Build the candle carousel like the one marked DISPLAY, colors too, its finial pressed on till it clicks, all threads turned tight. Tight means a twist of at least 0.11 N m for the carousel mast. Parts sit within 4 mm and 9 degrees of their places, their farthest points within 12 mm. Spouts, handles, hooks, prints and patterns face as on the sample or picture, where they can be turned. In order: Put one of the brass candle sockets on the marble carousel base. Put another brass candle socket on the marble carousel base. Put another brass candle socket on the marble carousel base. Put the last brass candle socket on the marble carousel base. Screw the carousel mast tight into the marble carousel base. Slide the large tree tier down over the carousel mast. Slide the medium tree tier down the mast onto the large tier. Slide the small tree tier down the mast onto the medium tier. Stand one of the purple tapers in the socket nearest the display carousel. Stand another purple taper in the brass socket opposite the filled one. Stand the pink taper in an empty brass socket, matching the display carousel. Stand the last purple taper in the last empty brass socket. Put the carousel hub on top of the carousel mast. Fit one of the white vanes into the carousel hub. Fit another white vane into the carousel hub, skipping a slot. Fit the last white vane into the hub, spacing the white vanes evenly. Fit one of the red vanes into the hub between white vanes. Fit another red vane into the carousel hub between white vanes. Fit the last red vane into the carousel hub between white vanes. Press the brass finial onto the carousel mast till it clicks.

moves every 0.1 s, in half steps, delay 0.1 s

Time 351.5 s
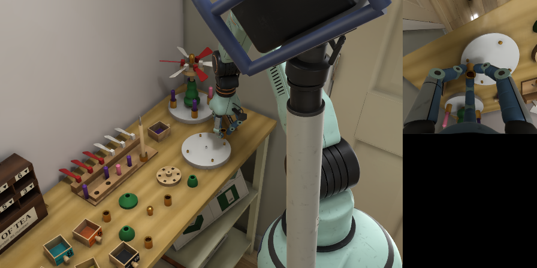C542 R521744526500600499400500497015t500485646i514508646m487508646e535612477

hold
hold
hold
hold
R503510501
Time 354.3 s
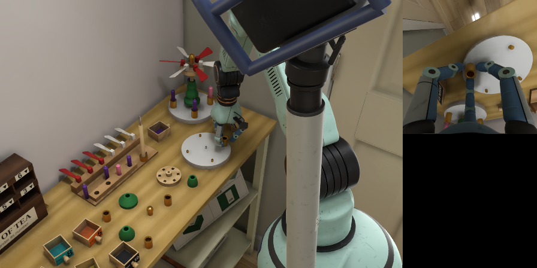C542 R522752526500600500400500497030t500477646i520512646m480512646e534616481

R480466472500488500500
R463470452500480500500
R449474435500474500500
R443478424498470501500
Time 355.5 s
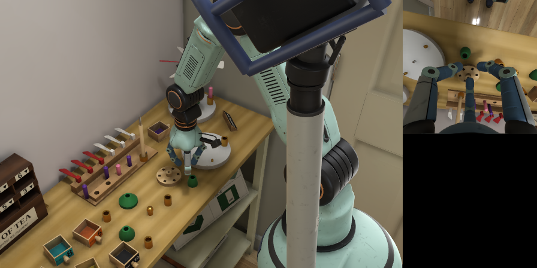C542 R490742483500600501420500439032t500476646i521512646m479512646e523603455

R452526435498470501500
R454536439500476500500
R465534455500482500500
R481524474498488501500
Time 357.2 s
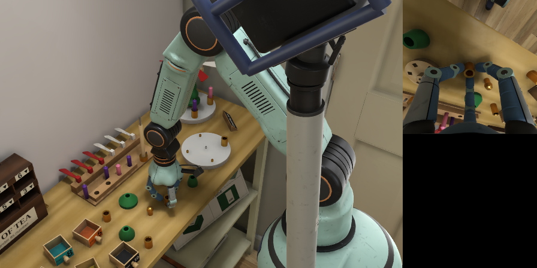C542 R478757467500600500438500422024t500480646i518510646m483510646e507613452

Rt500504500i496498500m504498500
Rt500502500i496498500m502499500
Rt500504498i493496497m506496497
Rt500510495i487492492m513492492
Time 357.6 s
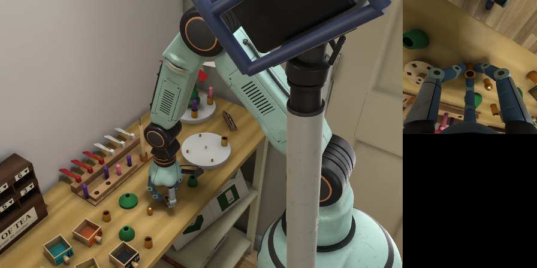C542 R478757467500600500438500422018t500483647i515509647m485509647e507613452

R501498502t500515492i482489488m519489488
R502486503t500514493
R502472508
R508460526500508500500
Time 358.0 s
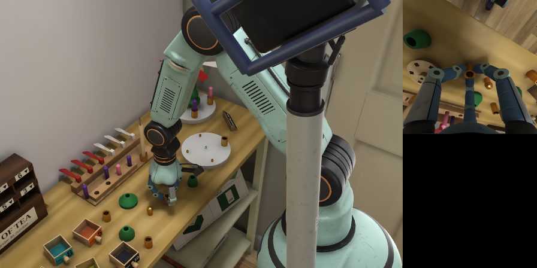C542 R479755468500600500438500422015t500484646i513508646m486508646e508613452

R518454547500518500500
R524450567500522500500
R526448577500524500500
R530454584500526500500
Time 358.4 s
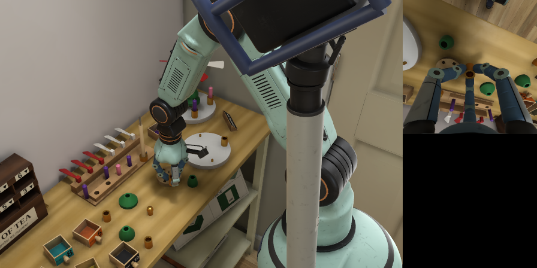C542 R483745479500600500428500430015t500484646i513507646m486508646e516607453

R532466588500526500500
R533478594502526499500
R532488597502526499500
R533496594500526500500
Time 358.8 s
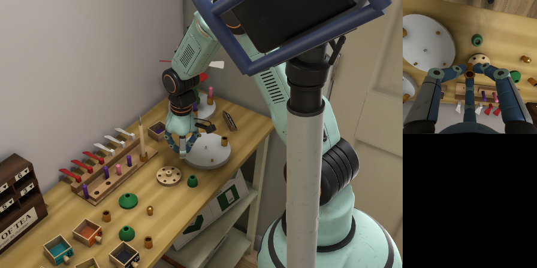C542 R490738499499600500416500446015t500484646i513507646m486507646e523605459

R533500594500526500500
R533502594502528499500
R532506592502530499500
R531518586502526499500
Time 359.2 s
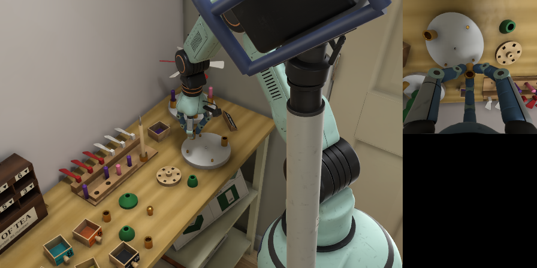C542 R497738520500600500406499465015t500484646i513507646m486507646e526610469

R528528578502520499500
R521526557502514499500
R511520535502510499500
R504512516
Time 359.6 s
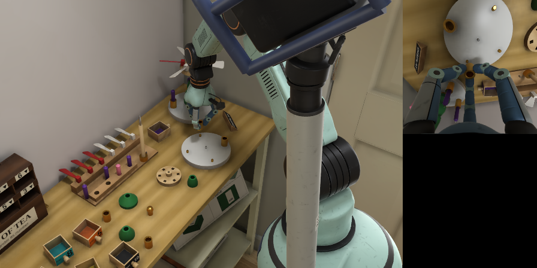C542 R502743535500600500402500479015t500484646i513507646m486507646e528618479

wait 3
R500500500
hold
hold
R500510500
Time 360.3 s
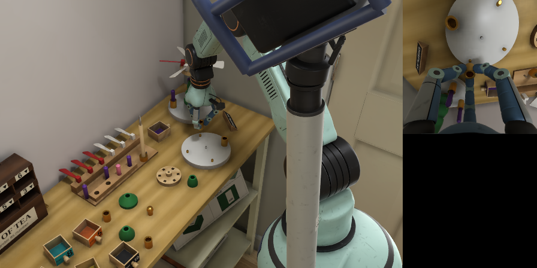C542 R503744536500600500402500480015t500484646i513507646m486507646e527619481

R500520500
R500526500
R500526500
R499522498
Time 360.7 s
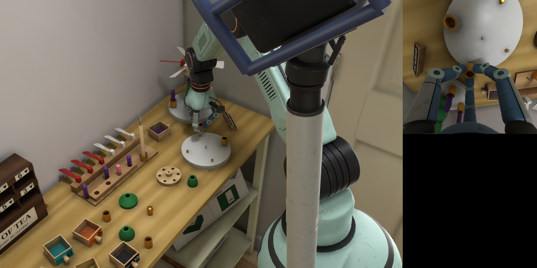C542 R503748536500600500402500480015t500484646i513507646m486507646e527621482

R499518498
R500514500
R500512500
hold
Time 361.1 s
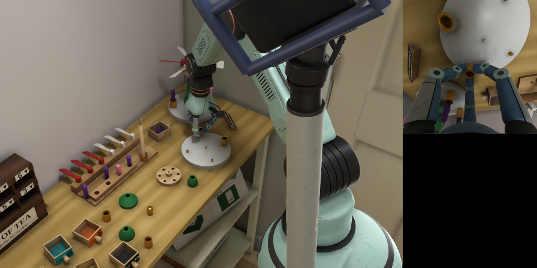C542 R502752536500600500402500480015t500484646i513507646m486507646e526624484

R500502500
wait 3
Rt500507497i492495496m509495496
R500500500t500499500i499500500m501500500
Rt500498500i502501500m498501500
Rt500496500i503502500m497502500
Rt500495500i505503500m495503500
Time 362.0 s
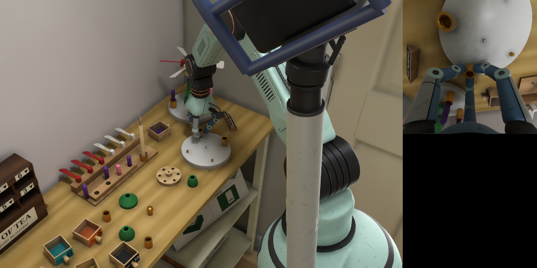C542 R502753536500600500402500480019t500482646i515509646m485508646e526624484

Rt500495500i505503500m495503500
Rm497502500
R500496500
R500484500
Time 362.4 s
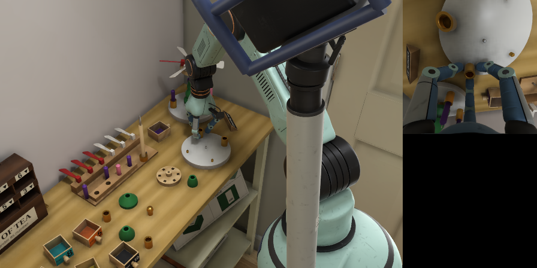C542 R502753536500600500402500480030t500477646i520511646m480511646e526624484

R498472497t500499500i501501500m499501500
R487460482500496500500
R474450466500490500500
R462444453500484500500
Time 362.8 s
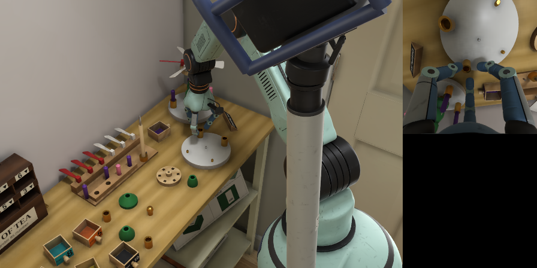C542 R501745534500600501403500477032t500476646i521512646m479512646e526620481

R454442443498480501500
R450438436498478501500
R449440435500480500500
R447448431500480500500
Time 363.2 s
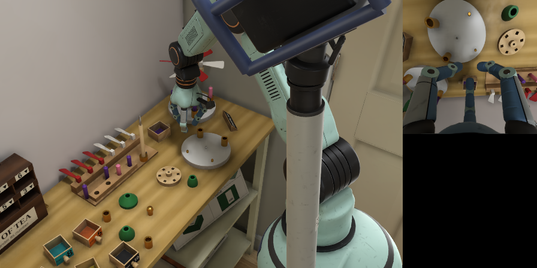C542 R490732521500600501407500463033t500476646i521512646m479512646e525611469

R444458430497478499500
R440468426497478499500
R439476424498478501500
R438486423498480501500
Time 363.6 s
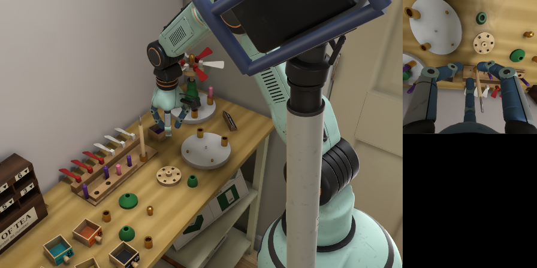C542 R478724505500600500414500449033t500476646i521512646m479512646e524605458

R437496421500480500500
R437504421500478500500
R438510423498478501500
R439520424498480501500
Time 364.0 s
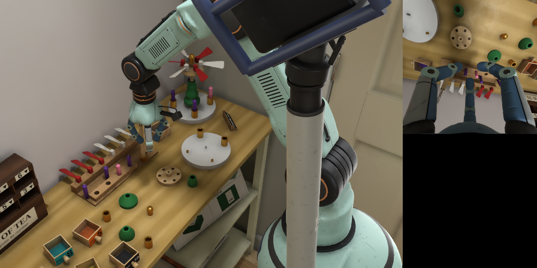C542 R464723487500600501424501435033t500476646i521512646m479512646e519604451

R442530427498480501500
R443540429498478501500
R445552432500478500500
R450560436500480500500
